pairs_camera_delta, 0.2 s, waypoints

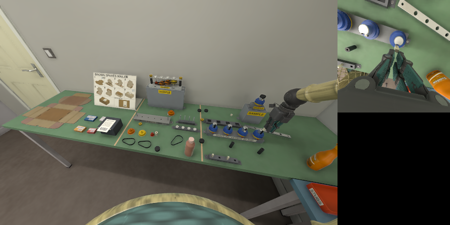R 640 99 715, 0 76 65, 98 12 -14, 8. Base. Camera 1575, 0 -76 -65

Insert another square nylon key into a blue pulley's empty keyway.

position x=+2 y=+2 z=+1 rotation rx=+0.3 ry=+0.6 rz=+0.3 grip=-2 | base forward=+0 left=+0 turn_left=+0.1
